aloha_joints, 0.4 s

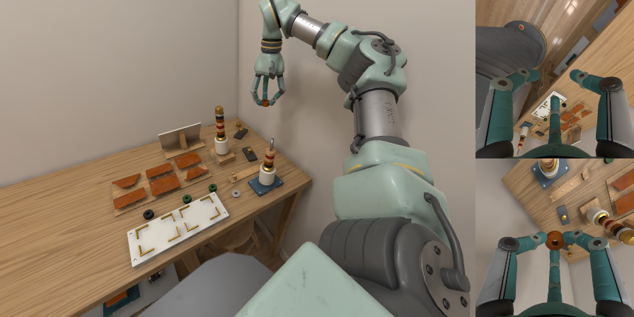R joints 123 58 -108 68 -128 133 119, 503 -511 287, 0 0 -100, 94 34 0, 26, tips 0 -23 146, 20 11 146, -16 9 146. L joints 113 64 -67 135 -107 144 85, 277 280 302, 0 0 -100, 50 87 0, 55, tips 0 36 146, 31 -18 146, -31 -17 146. Torso joints 365. Base. Head -39 42. Camera 95 -58 556, 58 -46 -67, -63 -78 0
[1.967, 1.110, -1.170, 2.359, -1.869, 2.513, 1.476, 0.39, 0.000, 0.036, 0.146, 0.031, -0.018, 0.146, -0.031, -0.017, 0.146, 2.144, 1.019, -1.893, 1.179, -2.229, 2.324, 2.073, 0.19, 0.000, -0.023, 0.146, 0.020, 0.011, 0.146, -0.016, 0.009, 0.146, 0.365, 0.000, 0.000, 0.000, -0.676, 0.729]

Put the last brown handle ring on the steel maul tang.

[1.958, 1.073, -1.185, 2.337, -1.885, 2.508, 1.488, 0.39, 0.000, 0.036, 0.146, 0.031, -0.018, 0.146, -0.031, -0.017, 0.146, 2.114, 0.998, -1.894, 1.110, -2.217, 2.302, 2.040, 0.08, 0.000, -0.014, 0.142, 0.009, 0.003, 0.141, -0.007, 0.004, 0.141, 0.365, -0.044, 0.051, -0.040, -0.675, 0.729]
